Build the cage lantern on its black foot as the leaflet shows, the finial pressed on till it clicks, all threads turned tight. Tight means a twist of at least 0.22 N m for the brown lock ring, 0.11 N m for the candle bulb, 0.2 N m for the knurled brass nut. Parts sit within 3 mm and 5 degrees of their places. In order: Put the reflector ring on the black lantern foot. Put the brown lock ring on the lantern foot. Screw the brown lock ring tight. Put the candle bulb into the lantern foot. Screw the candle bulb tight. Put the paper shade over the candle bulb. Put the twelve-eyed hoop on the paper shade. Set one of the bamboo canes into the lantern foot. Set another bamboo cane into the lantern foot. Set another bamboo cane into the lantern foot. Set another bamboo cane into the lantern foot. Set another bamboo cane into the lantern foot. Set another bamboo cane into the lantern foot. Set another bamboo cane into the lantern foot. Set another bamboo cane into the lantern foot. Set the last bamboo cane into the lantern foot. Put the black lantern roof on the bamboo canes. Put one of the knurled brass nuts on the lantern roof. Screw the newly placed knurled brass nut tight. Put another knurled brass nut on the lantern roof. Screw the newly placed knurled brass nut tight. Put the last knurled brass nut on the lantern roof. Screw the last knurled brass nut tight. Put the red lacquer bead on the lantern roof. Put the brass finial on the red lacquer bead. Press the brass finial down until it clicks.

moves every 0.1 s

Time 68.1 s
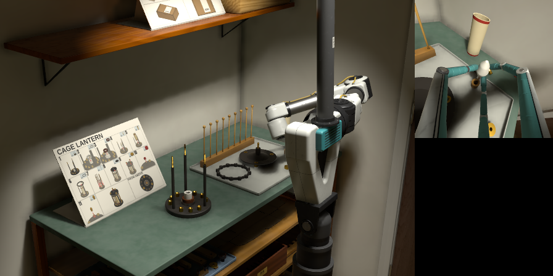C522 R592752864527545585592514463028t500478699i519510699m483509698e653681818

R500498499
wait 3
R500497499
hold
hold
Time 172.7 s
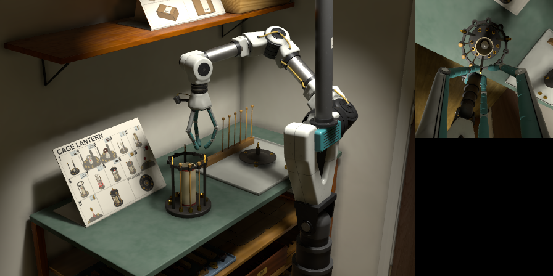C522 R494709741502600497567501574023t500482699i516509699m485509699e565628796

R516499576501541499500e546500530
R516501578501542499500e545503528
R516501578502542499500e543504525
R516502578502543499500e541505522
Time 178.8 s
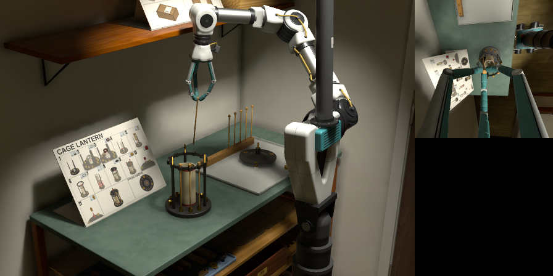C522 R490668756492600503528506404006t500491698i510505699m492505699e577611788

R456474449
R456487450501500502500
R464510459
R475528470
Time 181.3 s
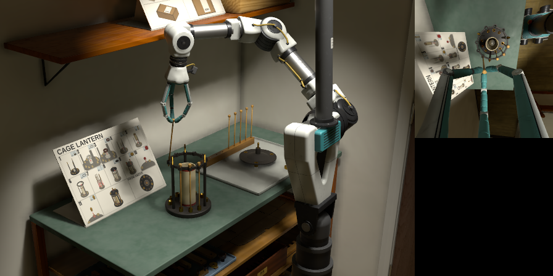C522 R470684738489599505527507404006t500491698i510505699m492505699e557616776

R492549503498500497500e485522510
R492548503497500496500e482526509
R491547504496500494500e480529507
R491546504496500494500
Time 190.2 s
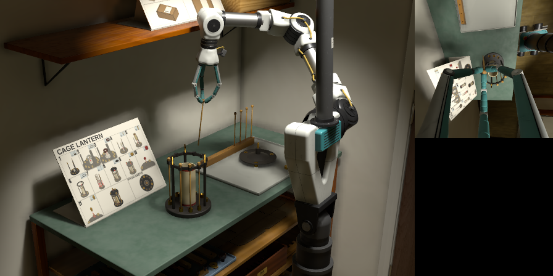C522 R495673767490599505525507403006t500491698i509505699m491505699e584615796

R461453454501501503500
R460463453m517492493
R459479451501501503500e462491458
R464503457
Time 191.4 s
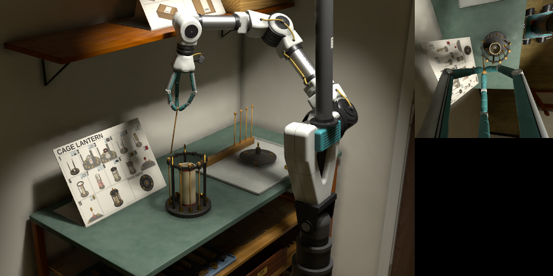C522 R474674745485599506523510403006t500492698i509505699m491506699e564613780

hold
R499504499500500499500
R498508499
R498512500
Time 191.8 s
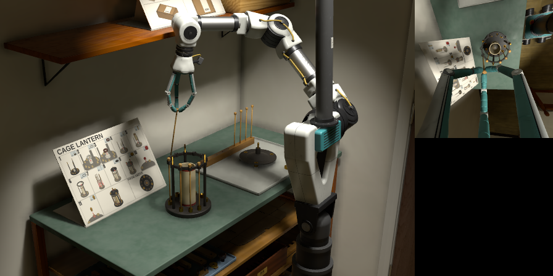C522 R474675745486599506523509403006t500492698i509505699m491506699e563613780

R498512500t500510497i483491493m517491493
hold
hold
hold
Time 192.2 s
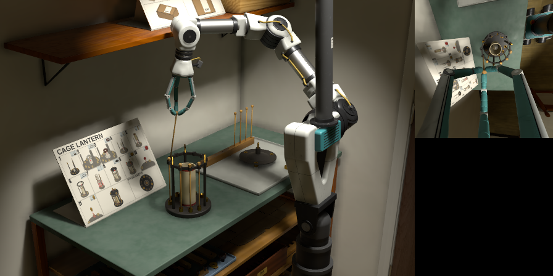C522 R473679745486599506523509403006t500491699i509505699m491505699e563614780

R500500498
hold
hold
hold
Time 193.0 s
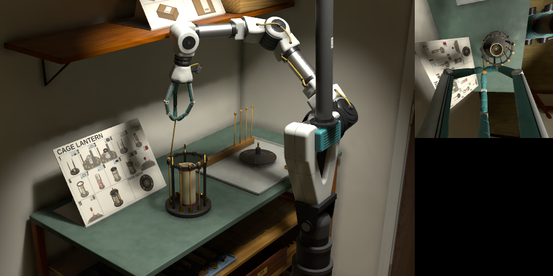C522 R472686746486599506523509403006t500491699i509505699m491505699e561616782

R493542503499500498500
R492541503498500496500e485519505
R491538504497500495500
R491537504496500494500
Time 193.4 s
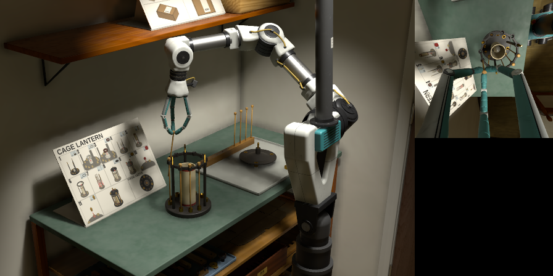C522 R469699747491600504523506403006t500491699i509505699m491505699e557622784

R490536505496500493500
R491536505496500493500i482492493m516490493
R492533504496500494500
R493530502496500495500
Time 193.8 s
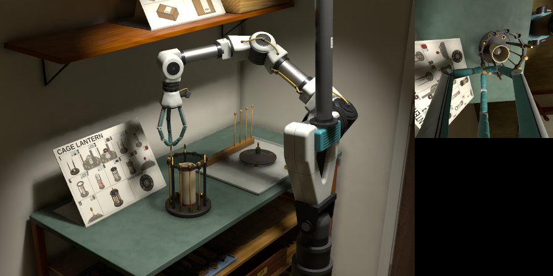C522 R467711749499600499523499403006t500491699i509505699m491505699e551631785

R495525501
R498522500499500498500
R499519499
R500516499m517492493
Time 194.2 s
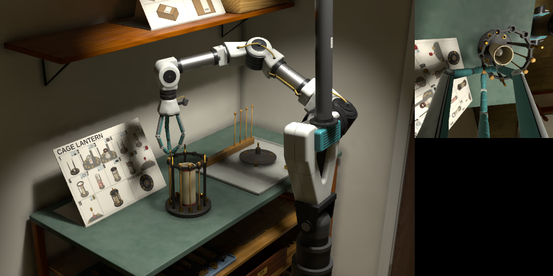C522 R466719749501600497523497403006t500491699i509505699m491505699e548636785

R501511499
R501506499
hold
hold
hold
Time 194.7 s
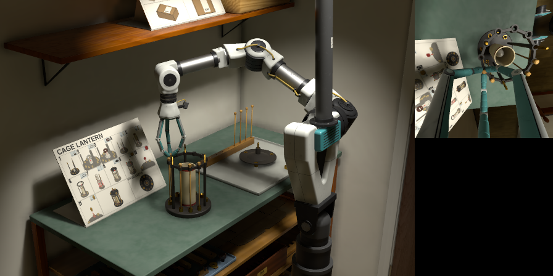C522 R466721750501600497523497403006t500491699i509505699m491505699e547637786

R500498499t500508498i487493495m513494495
Rt500503499i496498498m504498498
Rt500499500i501500500m499500500
R500498498t500499500i501501500m499500500
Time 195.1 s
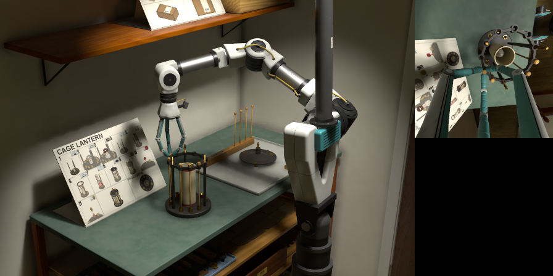C522 R466721750501600497523497403009t500490699i510506699m490506699e547637786

Rt500498500i501501500m499501500
R500497498t500498500i501501500m498501500
R501488499t500494500i504502500m495503500
R502478502500499500500t500494500i504502500m496502500
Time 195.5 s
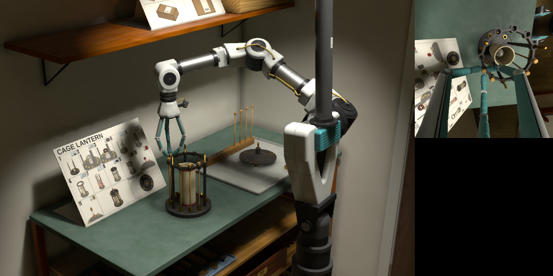C522 R466719750501600497524497403018t500485699i513507699m486508699e548637786

R508468514500495500500
R516466528500489500500t500498500i502501500
R525474547500482501500
R533486561500476501500m499501500
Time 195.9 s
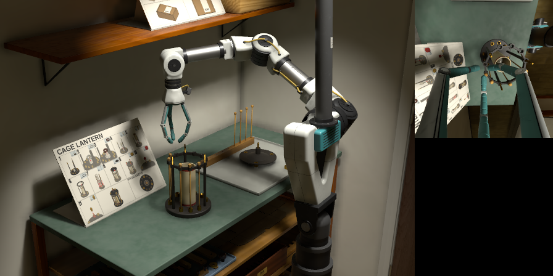C522 R471710760501600497536497407023t500482699i516509699m485509699e554633790

R538496571501473501500e544505542
R540501574501472500500e547508541
R540501574501471500500e547511538
R540502573501471500500e546514535
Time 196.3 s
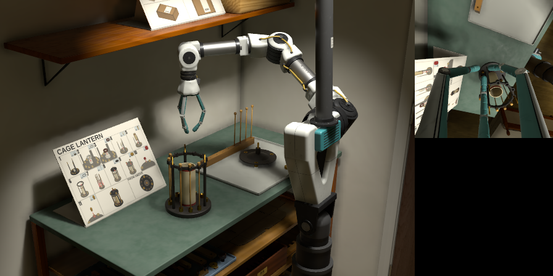C522 R483710781500600498560498420024t500482699i516509699m484509699e570635804

R540503573501471500500e547515532
R539503574501471500500
R540503574501471500500
R540503573501471500500
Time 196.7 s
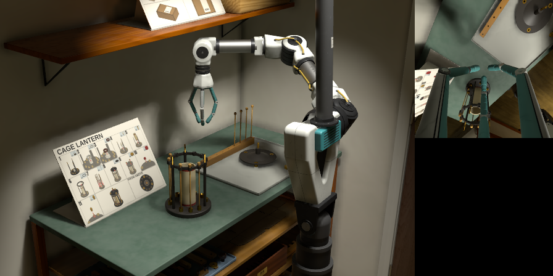C522 R498711809500600498585499448024t500482699i516509699m484509699e585640814

R540504573501471500500
R540504573501471500500e537515515
R540505573501471500500
R540505573501471501500
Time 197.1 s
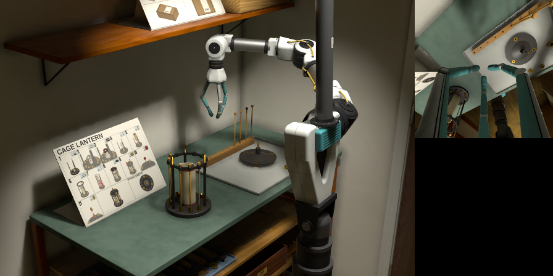C522 R510713831500600499597499474024t500482699i516509699m484509699e598645819

R540504573501472501500
R541505573501472500500
R540505570502472500500
R536506565502474500500e511511504
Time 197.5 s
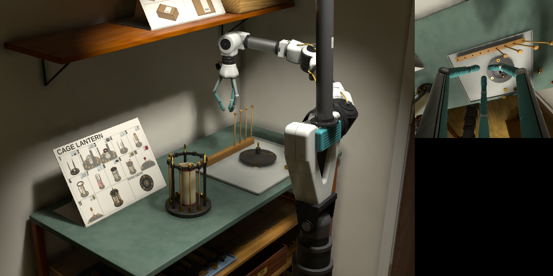C522 R525715858500600499600500510024t500482699i516509699m484509699e606651822

R529513551502479500500
R520521535501485500500
R511525518
R505523507
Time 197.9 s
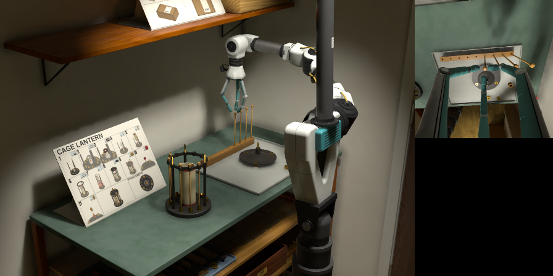C522 R531721870500600500597500525024t500482699i516509699m484509699e608654823

R502515500
R500507498
hold
hold
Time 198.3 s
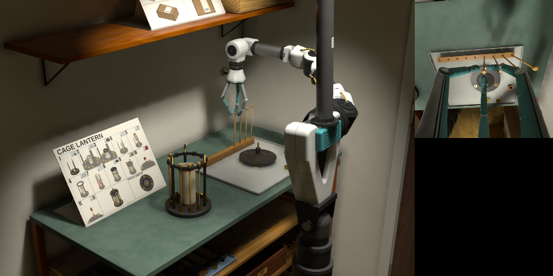C522 R532725870500600500597500526024t500482699i516509699m484509699e609656824

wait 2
Rt500504500i496498500m503498500
hold
Rt500504500m503498500
Rt500504500i496498500m503498500
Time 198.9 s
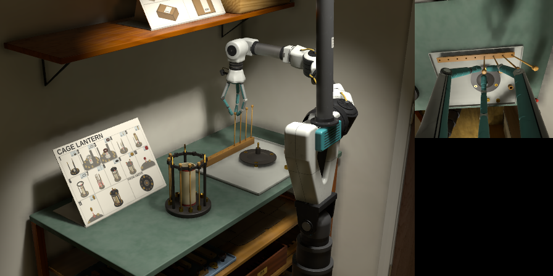C522 R532725870500600500597500526016t500486699i512507699m487508699e609656824

Rt500504500m503498500
Rt500504500i496498500m503498500
Rt500504500i496498500m504498500
Rt500501499i498499499m502499499
Rt500506497i492495496m509495496
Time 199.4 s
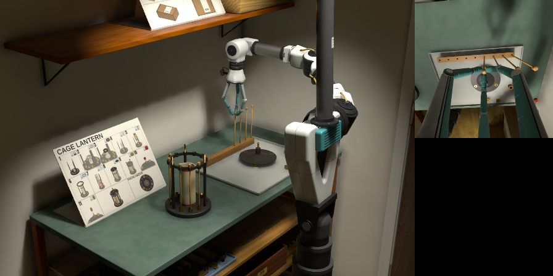C522 R532725870500600500597500526009t500490699i509506700m489506700e609656824

Rt500511495i485491493m515491493
Rt500513496i484490493m516491493
Rt500512496i484491493
R501492498
R501482498t500511496
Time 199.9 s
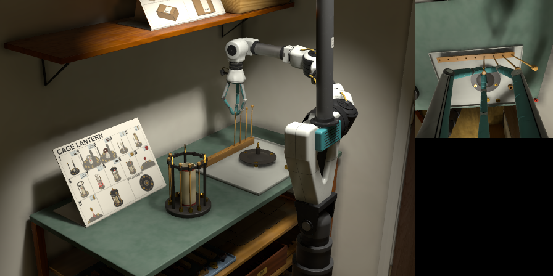C522 R532724870500600500597500526006t500492698i508505699m490506699e609656824

R500469496
R500460490
R499462476
R500473458500499500500
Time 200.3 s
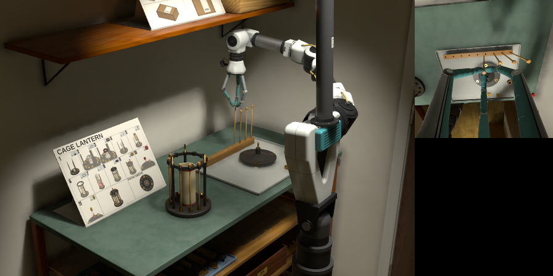C522 R531714868500600500597500526006t500492698i508505699m490506699e609652823

R500485441e521490498
R500493430500499499500e522492498
R499494423
R497493421499499499500
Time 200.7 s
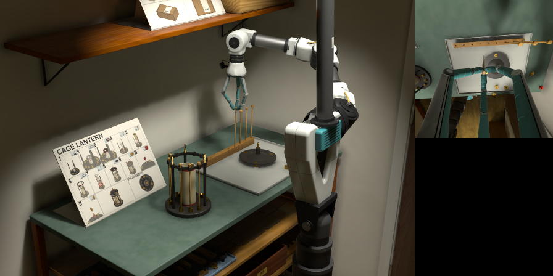C522 R531711844500600501596500527006t500492698i508505699m490506699e616648822

R495490421
R493488422499498500500
R490484424
R488480425e485484494
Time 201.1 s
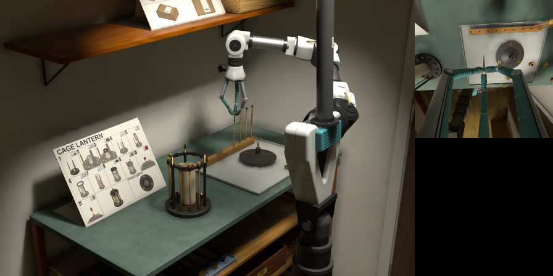C522 R528707819500600501596500529006t500492698i508505699m490506699e617646821

R485477426499499499500e479480492
R483473428e474476489
R480470429499499499500
R478467432
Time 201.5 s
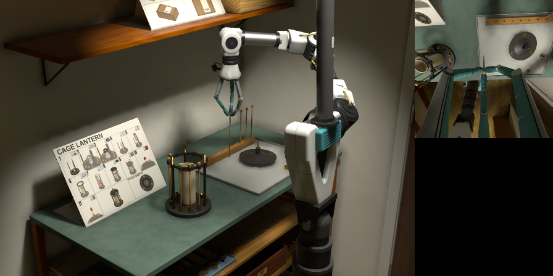C522 R522698796501600500596499530006t500492698i508505699m490506699e608638817

R476465434499499500500
R474462436499499500500e462473478
R474461437e461472474
R473459438499498500500e461471470
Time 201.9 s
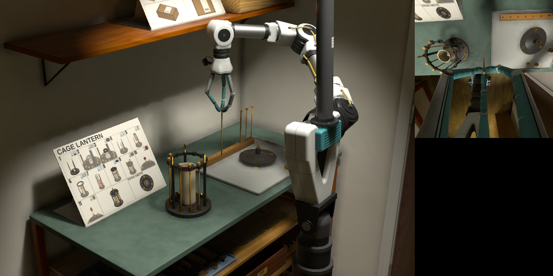C522 R513686775501600500595499531006t500492698i508505699m490506699e595628810

R473460438
R472459438
R473463440500499500500
R475468444
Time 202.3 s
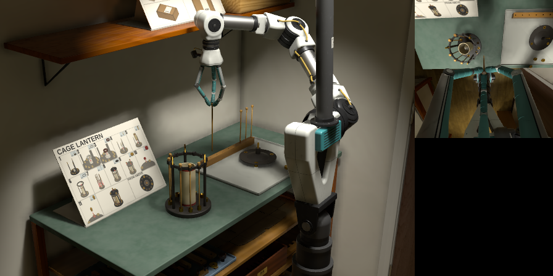C522 R504675758502600499595499532006t500492698i508505699m490506699e581619799

R481482454
R487498469
R494509483499500500500e492501495
hold
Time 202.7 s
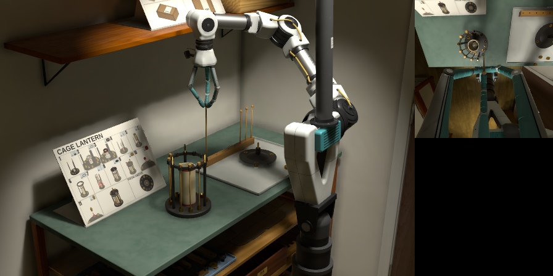C522 R499672746502600500595498532006t500492698i508505699m490506699e573617791

hold
hold
R500500498
hold
hold
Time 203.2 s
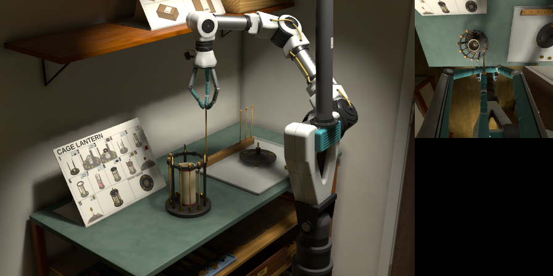C522 R499673746502600499595499532006t500492698i508505699m490506699e573617791

hold
Rt500510496i483491493m517491493
R499500499
R499503499500499501500
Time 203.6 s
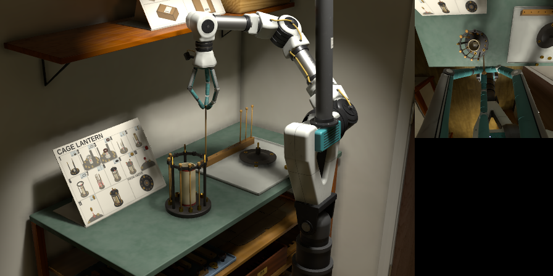C522 R499673746502600499595499532006t500492698i508505699m490506699e573617791

R499505499
R500507498
R501508498
R501509498
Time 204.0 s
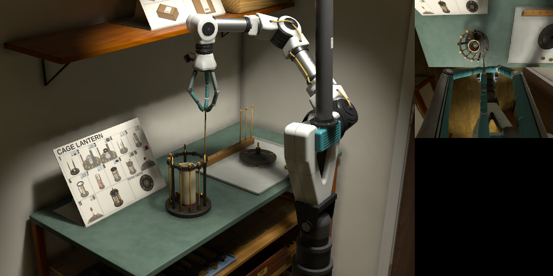C522 R498676746501600499594499533006t500492698i508505699m490506699e573618792

R500508499
R500506499
hold
hold
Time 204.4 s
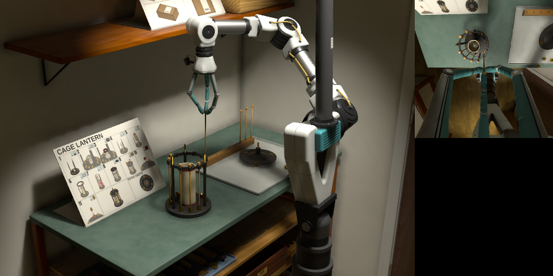C522 R498678746501600499594499533006t500492698i508505699m490506699e573618793

hold
hold
hold
R500508498
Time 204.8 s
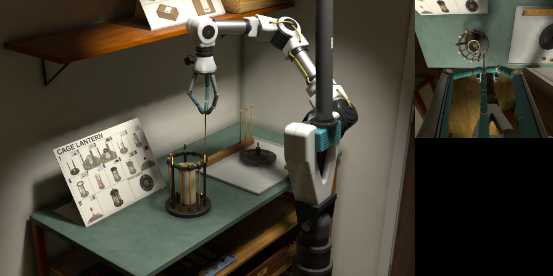C522 R498678746501600499594499533006t500492698i508505699m490506699e573619793

R500519498
R500533498
R500544498501500500500
R501553498e493518511
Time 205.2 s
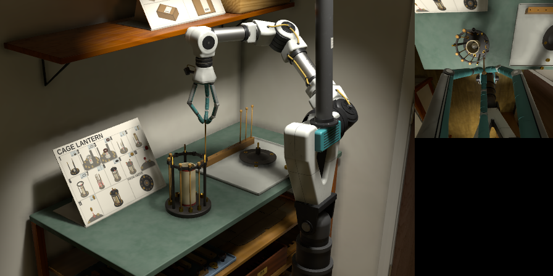C522 R498689746501600499594499533006t500492698i508505699m490506699e572622796

R501558498e493519511
R501557498
R501554498
R500544499
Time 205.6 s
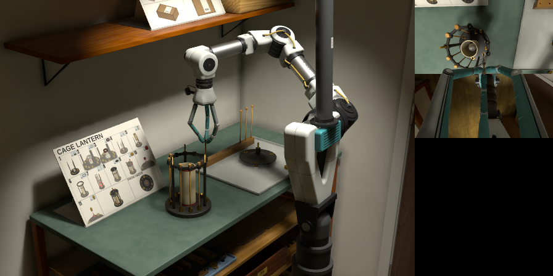C522 R498708746501600500594499533006t500492698i508505699m490506699e569628799

R500535499
R500526498
R501521498
R501519498
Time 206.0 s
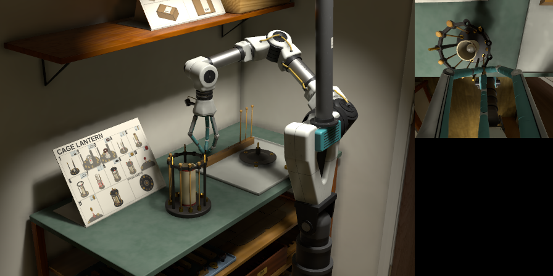C522 R498717746501600500594499533006t500492698i508505699m490506699e567633801

R500516499
R500511499
hold
hold
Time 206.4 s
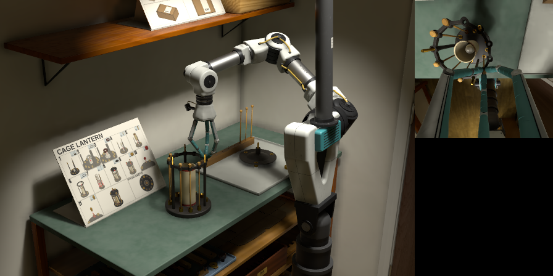C522 R498721746501600500594499533006t500492698i508505699m490506699e566635801

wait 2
R500498498t500505499i491496497m509496497
Rt500499500i500500501m500500501
Ri501500500m499500500
R500498499t500499499i501501499m499501499
Rt500498500i501501499m499501499
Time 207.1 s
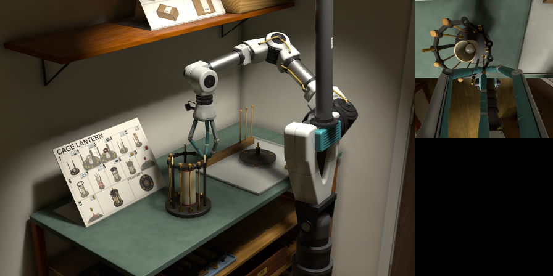C522 R498721746501600500594499533010t500490698i510506699m489507699e566634801

R500497499t500497500i502501500m498501500
R501488500500501500500t500495501i505503501m496502501
R502479503500503500500t500495501e508490499
R506476518500509500500i504502500
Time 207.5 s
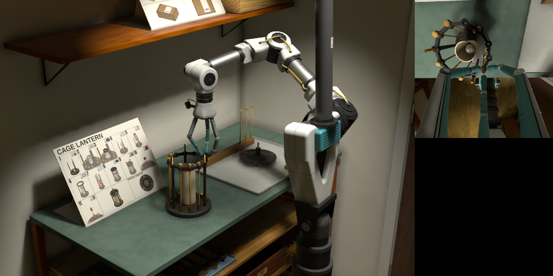C522 R498719747501600499594499533018t500485699i513508699m486508699e567633801

R511479535501517500500t500498500
R517486555501525500500i501500500
R521492569500531499500t500499500
R523496577500535499500e551506526
